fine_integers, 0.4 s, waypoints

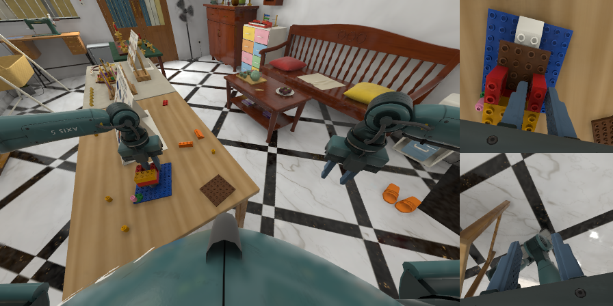R 358 -307 145, -1 0 -100, -45 -89 0, 39. L 458 260 81, 1 -2 -100, 24 -97 2, 24. Base. Head -1 46. Camera 110 -2 509, 69 -2 -72, -3 -100 0
35792,-30731,14534,30544,-7232,-71,3856,45758,25960,8147,31006,3840,60,2367,0,0,0,-258,8036

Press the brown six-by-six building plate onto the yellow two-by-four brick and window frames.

35791,-30729,14528,30545,-7231,-72,3856,45700,25862,10081,31001,3855,25,2358,11,-6,1,-258,8036
